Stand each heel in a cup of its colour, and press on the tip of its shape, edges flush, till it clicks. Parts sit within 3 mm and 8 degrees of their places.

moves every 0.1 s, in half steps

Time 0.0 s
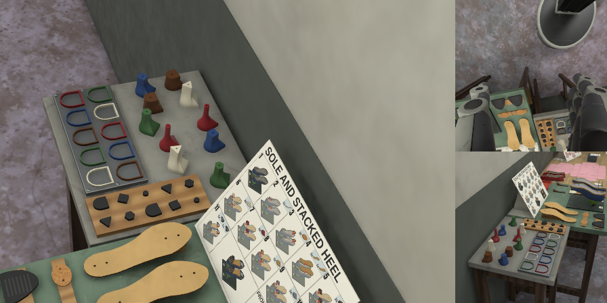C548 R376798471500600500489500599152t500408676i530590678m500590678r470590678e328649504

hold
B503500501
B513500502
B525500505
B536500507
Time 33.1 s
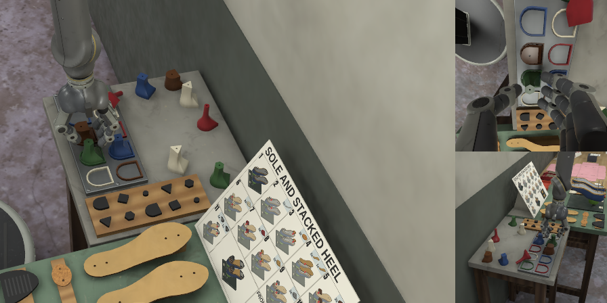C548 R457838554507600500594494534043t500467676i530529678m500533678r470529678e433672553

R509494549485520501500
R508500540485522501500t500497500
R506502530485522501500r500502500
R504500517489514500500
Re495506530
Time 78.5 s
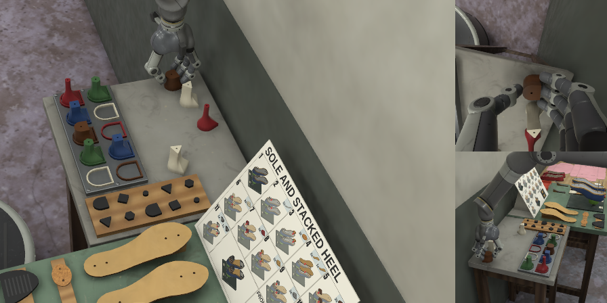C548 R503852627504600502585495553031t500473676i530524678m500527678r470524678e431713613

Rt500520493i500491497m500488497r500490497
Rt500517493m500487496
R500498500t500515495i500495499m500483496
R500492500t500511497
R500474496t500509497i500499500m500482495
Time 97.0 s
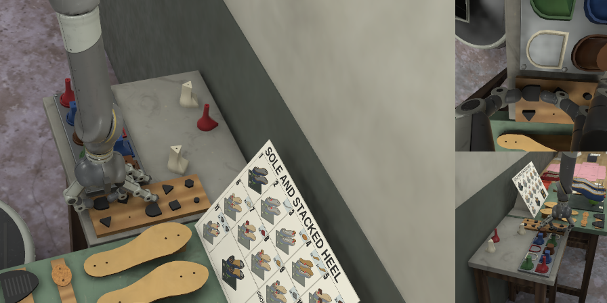C548 R468858516500600501592499539033t500471658i530624658m500527660r470622659e442696537

Ri500501499
Rt500505500m500496500r500503498
Rt500502499i500502498m500498499r500502498
Rt500504498i500499501m500495498r500499501
Ri500496503r500494505
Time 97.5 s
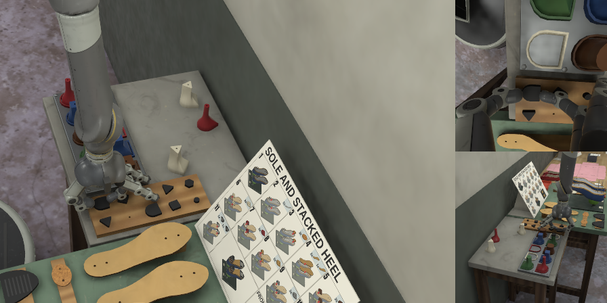C548 R468858516500600501592499539028t500473657i530622660m500525659r470623658e442696537

Rt500502499i500495504r500493506
R500498500i500495504
R500494500t500502499i500494505r500495504
R500486500t500503499i500494504m500496499r500496503
R500478500m500495499r500495504
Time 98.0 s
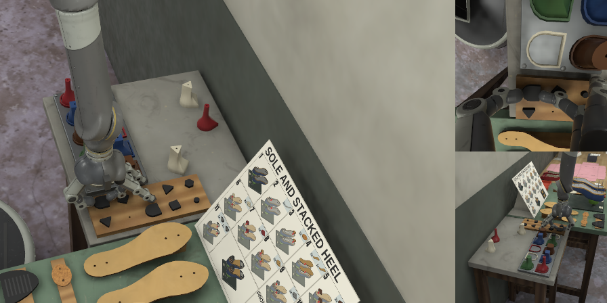C548 R468856516501600500592499539027t500474658i530613667m500524659r470615665e442694537

R499458504t500504499i500497502m500494499r500495504
R496438511499502502500t500505498i500493505m500493498r500494504e486448535
R488428532i500492505r500497502e481436550
R481428555m500492497r500498501e475432555
R474442574t500505498r500497502e473440560
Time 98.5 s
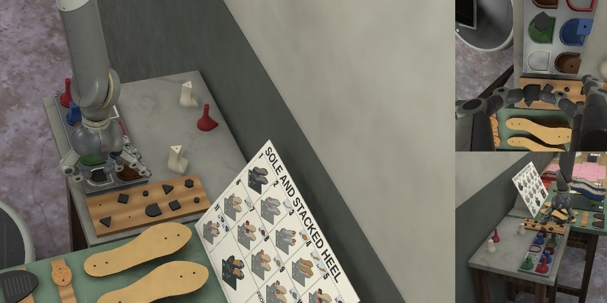C548 R465838525501600500592499539027t500474658i530604672m500524660r470609669e437679546

R468460588i500495502r500496503e478454564
R467478597i500495503r500495503e482468564
R468490599i500494503r500498501e485478561
R467500599i500495502r500501499e490488560
R465506596500502500500i500497501r500499500e493494557
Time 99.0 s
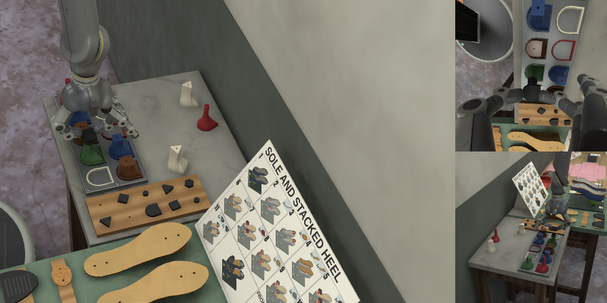C548 R456834552500600500592500538027t500474658i530596676m500524660r470605672e431670563

R469514587i500497501r500497501e496502550
R474516574
R483516549r500495502
R490512526r500495503
R496508511502500501500r500494503
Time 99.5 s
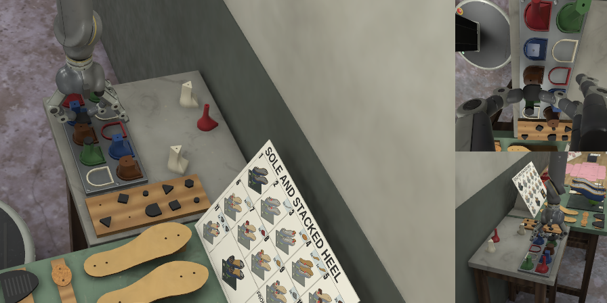C548 R451838566500600500593500538027t500474658i530595676m500524660r470599675e431672573

hold
hold
R500500500
hold
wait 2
R496510505500502500500
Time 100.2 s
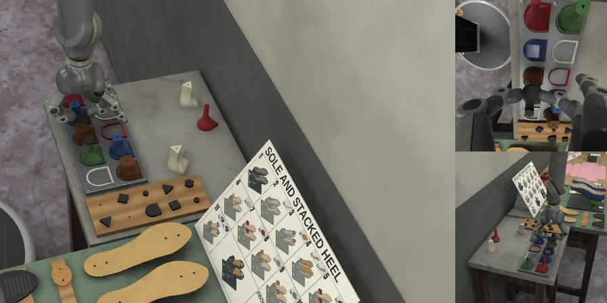C548 R451838566500600500593500538027t500474658i530595676m500524660r470596676e431672572

R495518509500504500500
R495520507500504500500
R497518503
R499516502
R500512500
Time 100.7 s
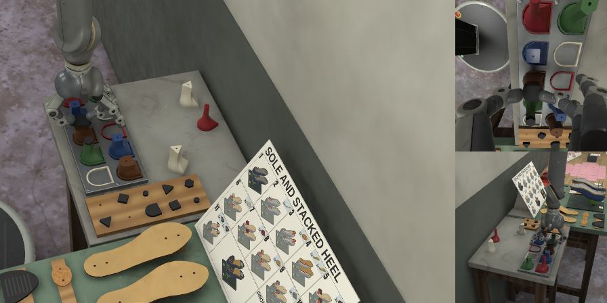C548 R450843568500600500594500535027t500474658i530595676m500524660r470596676e434676571

R500510500
R500508500
R500506500
hold
R500504500
hold
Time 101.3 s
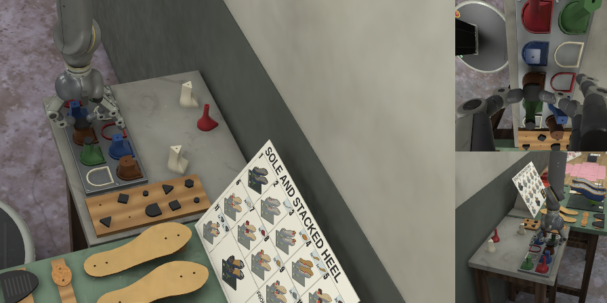C548 R450845568500600500594500535027t500474658i530595676m500524660r470596676e435678570

R500506500
R500512500
R500518500
R500524500
R500526500
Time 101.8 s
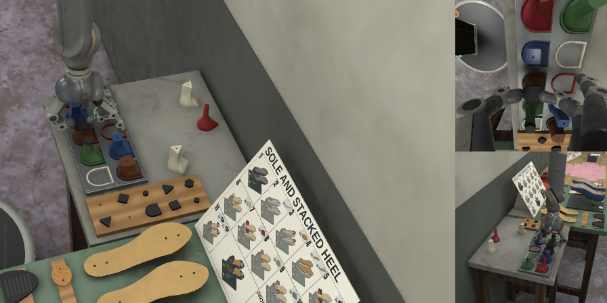C548 R450847568500600500594500535028t500473657i530595676m500524658r470596676e437680569

R500520500
hold
hold
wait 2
R499506502t500503500m500496500
R500496500t500501500m500499500
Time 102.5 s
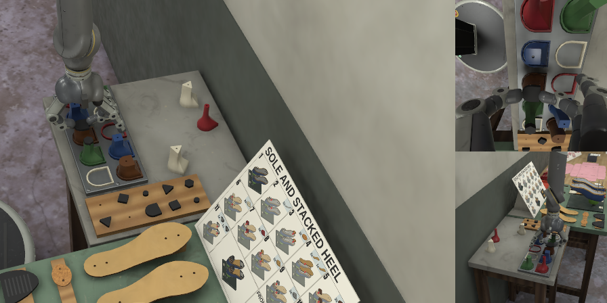C548 R450847568500600500594500535028t500473657i530595676m500524658r470596676e437680569

R500486500t500498500m500501500
R503472497t500497499m500502499
R519462477
R541462454500498500500t500498500i500515492m500503501r500514492
R559476437500496500500t500498501i500517491m500503502r500519489
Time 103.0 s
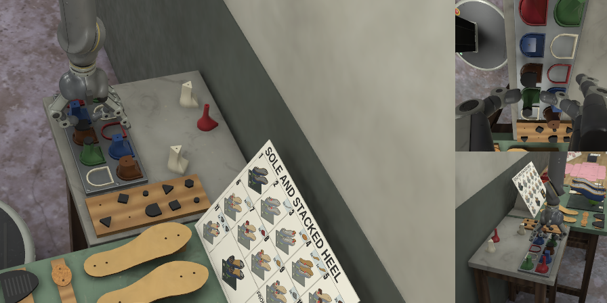C548 R455840563500600500593500536032t500470656i530597675m500526658r470597675e433674570

R566490429500496500500i500520488r500519488e509512493
R567500425499496502500i500516489r500517488e516524485
R569504426500496500500i500513490r500512491e522530472
R566510423498496499500i500509493r500509493e523534468
R567512427498496499500i500505495e524540466
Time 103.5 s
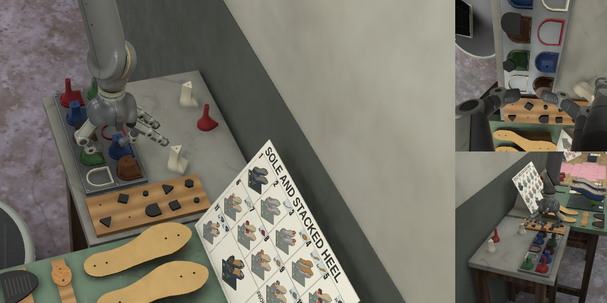C548 R473839542500600500592500540036t500469657i530622659m500528660r470623658e438681564

R567516427500496500500e523544464
R567518427501496498500i500501499e523550462
R567522427501496498500e521552461
R565526431499496497500
R556530438499496497500
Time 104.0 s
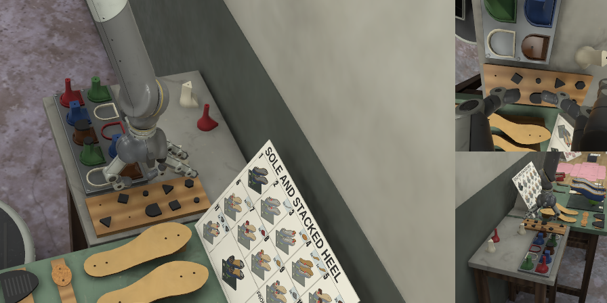C548 R490844524499600500590500543036t500469658i530625657m500528660r470624657e444696554

R545530451501496498500
R529524468
R515518484499498497500
R506510496
hold
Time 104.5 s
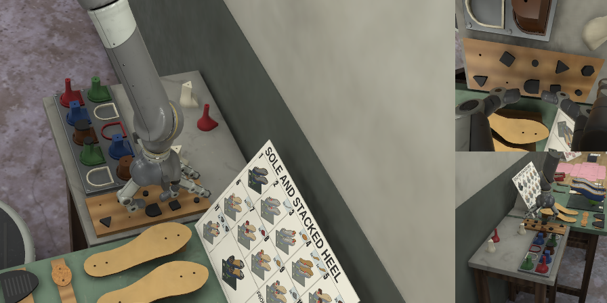C548 R499851514500600500589500546036t500469658i530624657m500528660r470624657e447705548

hold
R500500500500500500500
hold
hold
R501516498t500502500m500499500
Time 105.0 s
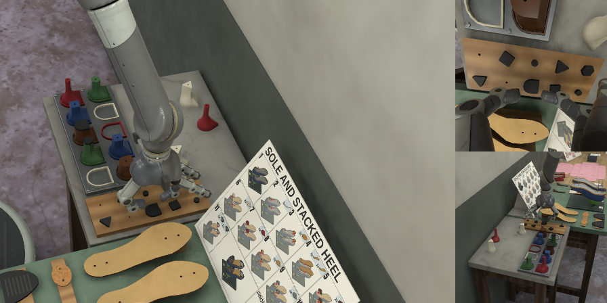C548 R499852514500600500589500546036t500469658i530624657m500528660r470624657e447705548

R501532498t500504499i500496504m500496499r500497502
R500534500t500501500i500499500m500499500r500500499
R502524501t500503499i500497503m500496499r500497502
R500512500t500500501i500502498m500501501r500503498
Ri500502498
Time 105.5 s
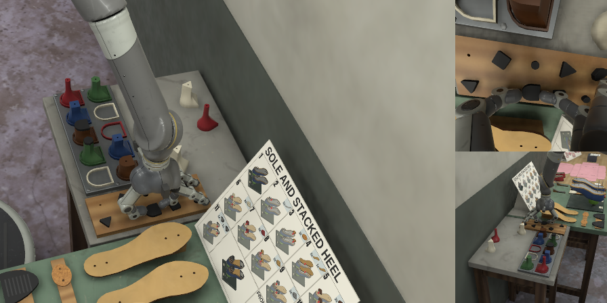C548 R499858514500600500589500546030t500472657i530624658m500525659r470623658e447711547

Ri500502498
Ri500504497
Rt500501500i500502498m500499500
hold
Rt500503499i500496503m500496499r500498502
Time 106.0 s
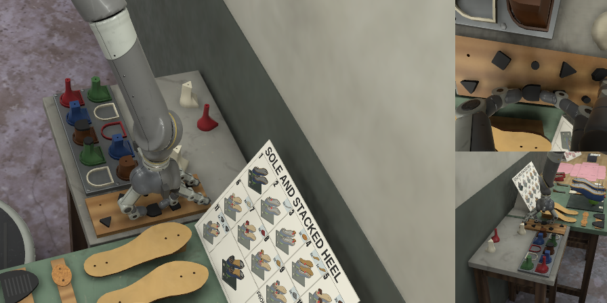C548 R499858514500600500589500546031t500472658i530625656m500526660r470625657e447711547

Rt500505498i500493506m500493497r500494505
Rt500504499i500493506m500495498r500490508
R500498500i500492506
R498498499i500492506r500493505
R498492499t500504499i500492506m500495499r500492505
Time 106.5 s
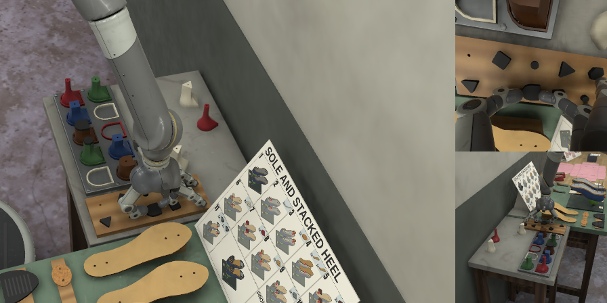C548 R499857514501600500589499546027t500473658i530620661m500524659r470614666e447711547

R498484499t500505498i500492506m500494498r500492505
R498468506499502502500i500492506m500493498r500492505
R493452512t500506497i500492505r500492505
R480444531500504500500i500492505m500492497r500492505
R462446554500506500500i500492505r500492504
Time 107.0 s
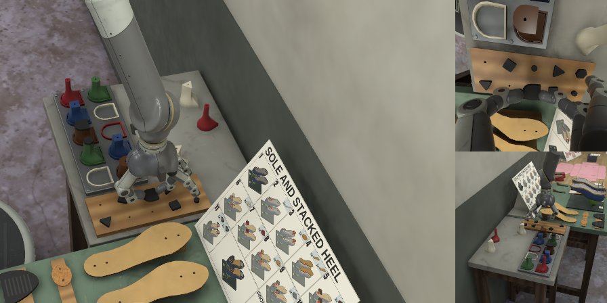C548 R496846519501600500590499543027t500474658i530607669m500524660r470602673e445700550

R454454570t500505498i500492505r500494503
R449462577499504502500i500492504r500495502e478440558
R451472573499506502500i500491504r500496502e480452557
R456480565499506502500e482462542
R468492545501506503500e489480530
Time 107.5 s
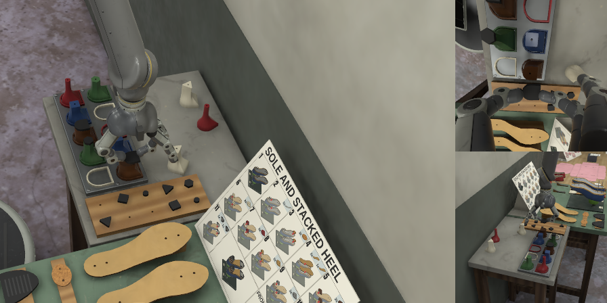C548 R484838537501600500592499540027t500474658i530597675m500524660r470596676e439684563

R481502527
R492506514
R498504506
R497500503
hold
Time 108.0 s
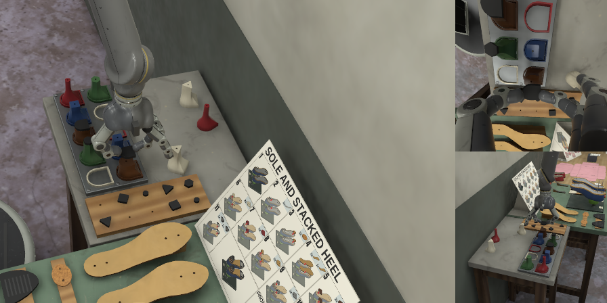C548 R481838541500600500592500538027t500474658i530596675m500524660r470595676e439683566

R500500500
hold
hold
R500502500500502500500
R499510504
R498518506
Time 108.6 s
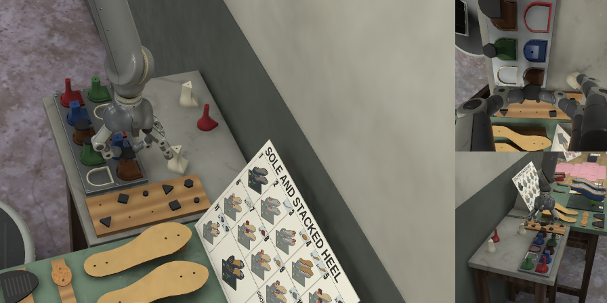C548 R481840542500600500593500537027t500474658i530596675m500524660r470595676e439684566

R498520506
R500518504
R501514503
R500512500
R500510500
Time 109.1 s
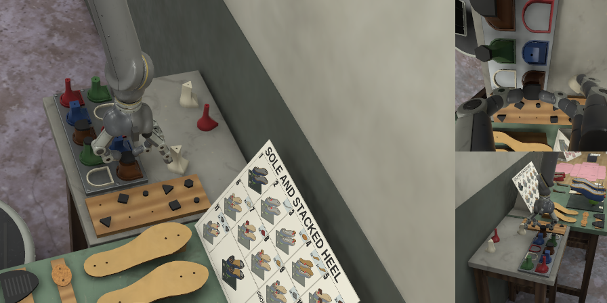C548 R481844542500600500593500537027t500474658i530596675m500524660r470595676e441687566

R500508500
R500506500
hold
hold
R500512500
R500520500
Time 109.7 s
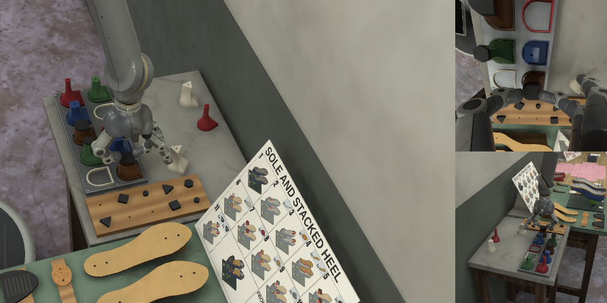C548 R481845542500600500593500537027t500474658i530596675m500524660r470595676e441689565

R500524500500502500500
R498526499
R500522500500500500500
hold
hold
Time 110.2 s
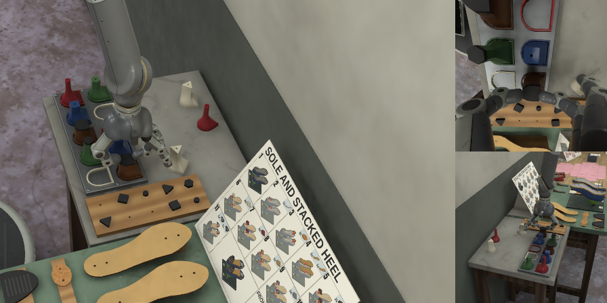C548 R481847542500600500593500537028t500473657i530595675m500524658r470595676e442690565

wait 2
R500508500t500503500m500496500
R500498500t500501500m500499500
R500486500t500499500m500501500
R504474495500498500500
R522474481500496500500
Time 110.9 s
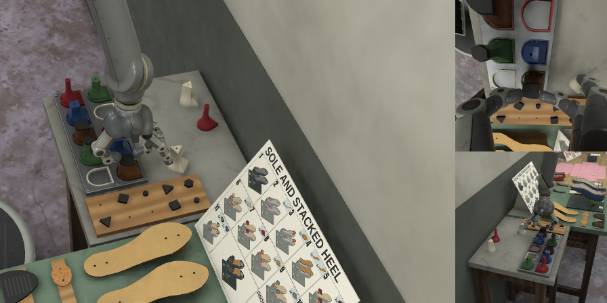C548 R481844542500600500593500537028t500473657i530595675m500524658r470595676e441688565

R546484464500494500500t500499500i500513493m500501501r500515492
R565502452500492500500i500517491m500501501r500517491
R576516448500490500500i500521488m500502501r500517490
R577524444500490500500i500516490r500515490
R575528445500492500500t500499501i500506496r500512491e520572469
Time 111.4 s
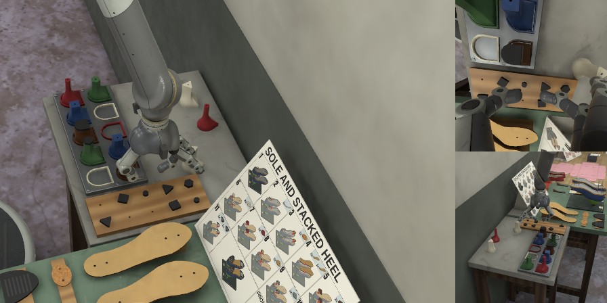C548 R499845529500600500589500545031t500472657i530618662m500526659r470613666e445698558

R565530448500492500500i500505496e518574470
R554530459498492499500i500502498
R539518472498492499500m500500501r500504497
R521510484
R511504494499498497500i500502499
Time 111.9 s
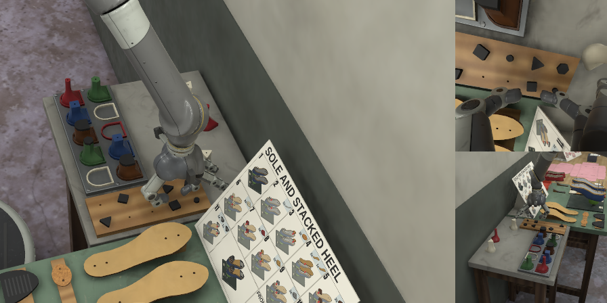C548 R512851519499600500586501551032t500471658i530623658m500527660r470622659e448714552

Rr500502498
hold
hold
Ri500501499
hold
hold
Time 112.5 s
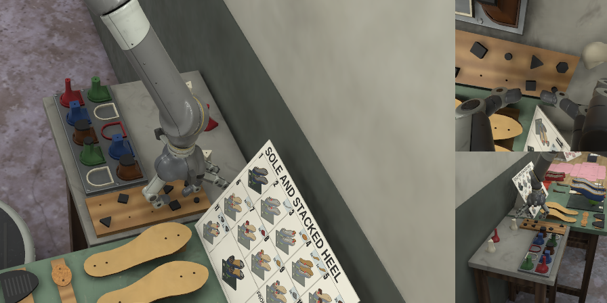C548 R512851519500600500586500551032t500471658i530623658m500526660r470624657e448714552

R500516500t500505500m500495500
R500532500
R500534500t500505500m500495500
R500524500t500500499m500499499
R498512499t500501499i500499500m500496498r500497503
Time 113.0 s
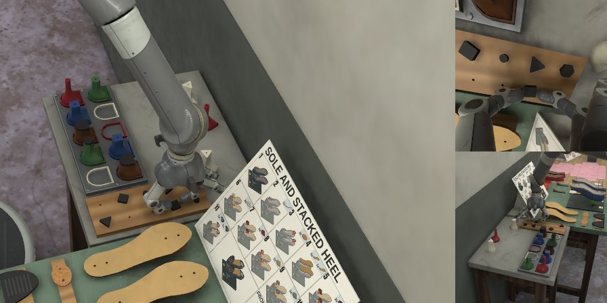C548 R513857519500600500586500551023t500475658i530623658m500522660r470624657e449719551

R498504499t500498500i500501498m500499500r500501500
Rt500501499i500501499m500496499r500498501
Rt500502500i500505496m500501501r500501499
Ri500504496m500498500
Rt500505501i500504496m500497501
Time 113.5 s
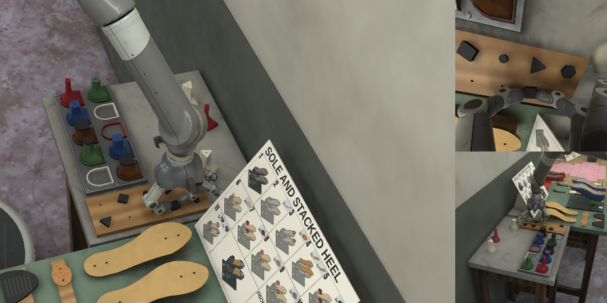C548 R512858519500600500586500551020t500476657i530623659m500519659r470621660e449720551

hold
Rt500505500
Rt500501499i500500501m500498499r500502498
Rt500501498i500495505m500495497r500499501
Rt500501498i500493506r500496503
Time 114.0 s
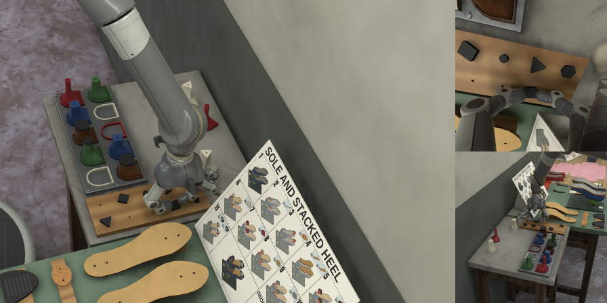C548 R512858519500600500586500551016t500479658i530625657m500518661r470622659e449719551

R500498500t500503499m500494498r500495504
R500494500t500504499i500496503
R500486500i500498501r500493505
R497476501t500505498i500499501m500493497r500492506
R493460506t500506497i500499501m500492496r500492506
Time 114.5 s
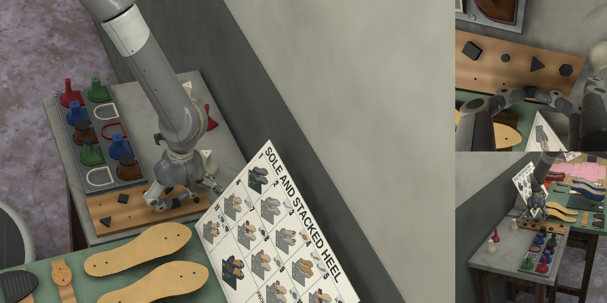C548 R512855519500600500586500551015t500478658i530611668m500517660r470613666e448716551

R484444515i500499501r500492505
R463442535502502501500
R443448553501504503500i500497502r500495503
R433458564499506502500r500494503e477422553
R429468569499506502500r500494503e475430555
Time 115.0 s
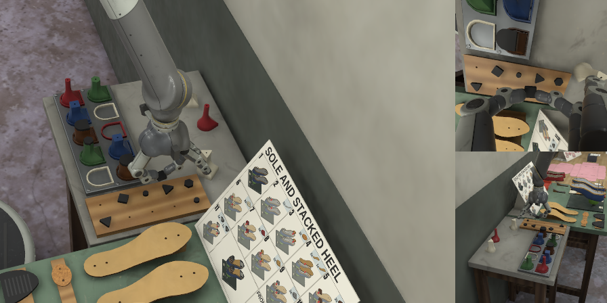C548 R503842528501600500587499550015t500478658i530609669m500517660r470605671e444695559

R424476569499504502500e474438546
R424480569501504503500i500499501r500495502e473444541
R423484571501506503500r500495502
R426486570
R425490572499504502500
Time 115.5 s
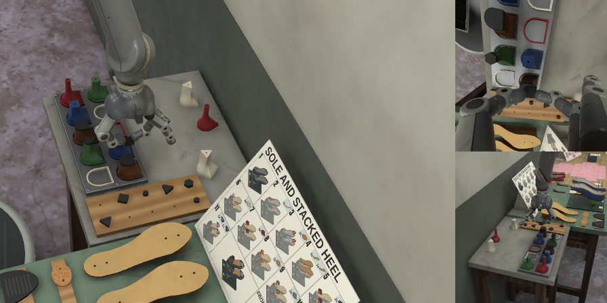C548 R482836548501600500589499545015t500479658i530607671m500517660r470597675e436679571

R423492571499504502500
R423494571501504503500
R423496571502504501500
R424498569500504500500
R426500570499504502500
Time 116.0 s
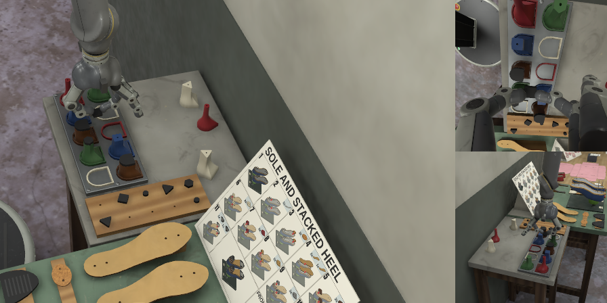C548 R458834569501600500591499541015t500479658i530606672m500517660r470596676e429670579

R433502564501504503500
R443504553501504503500
R461506534500504500500
R477508521500502500500
R490506509
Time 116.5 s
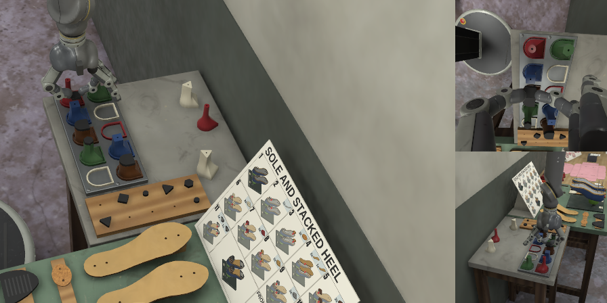C548 R445835582500600500593500538015t500479658i530606672m500517660r470596676e425669585

R496502505
hold
hold
hold
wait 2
R499510504
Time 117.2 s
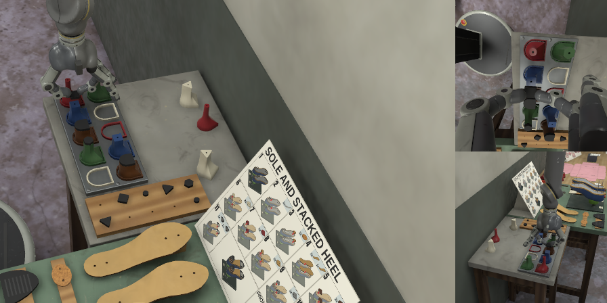C548 R444835583500600500592500538015t500479658i530606672m500517660r470596676e426669585

R500520506
R500520506
R500518504
R499514502
R498512499
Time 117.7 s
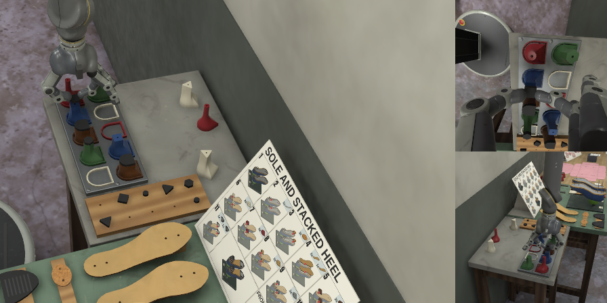C548 R444840584500600500592500538015t500479658i530606672m500517660r470596676e429673585

R500510500
R500510500
hold
hold
hold
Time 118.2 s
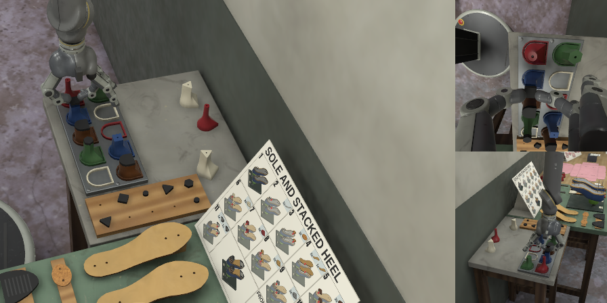C548 R444842584500600500593500538015t500479658i530606672m500517660r470596676e430675584

R500510500
R500518500
R502522501
R502524501
R502520501
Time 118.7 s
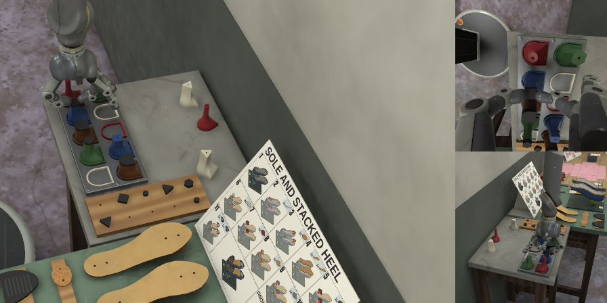C548 R444844584500600500593500538016t500478657i530606672m500518659r470596676e432677583

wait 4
R500512500
R500510500t500504500m500494499
R500502500t500501500i500501500m500498500
R501490498500502500500t500499500m500501500
R501478498t500498500m500502500
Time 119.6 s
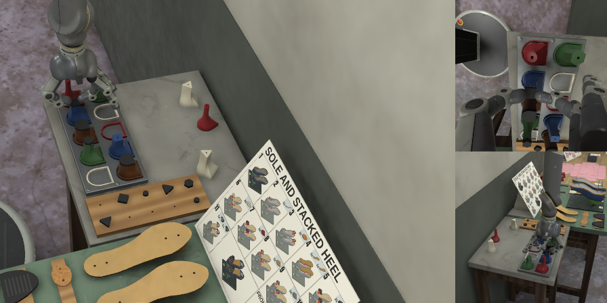C548 R444844584500600500593500537016t500478657i530605672m500517659r470596676e431676583

R508464495500502500500t500498499i500501500
R533456481500506500500t500499500i500505497m500503500r500508496e471468521
R559458465500510500500i500511492m500503501r500516491e477478521
R578474453500510500500t500499501i500512491r500517490e496500511
R587494446500512500500i500509493r500516490e515522501
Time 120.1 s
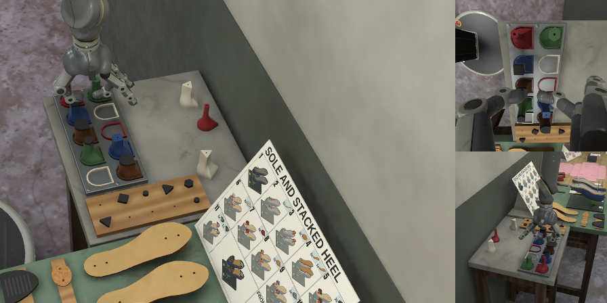C548 R456834577500600500595500531021t500477657i530613667m500521659r470608669e426671586

R591506443500512500500r500513491
R591510443500512500500i500506495r500510492
R588514444500514500500i500507494r500508494
R588518444500514500500
R589520446499512497500
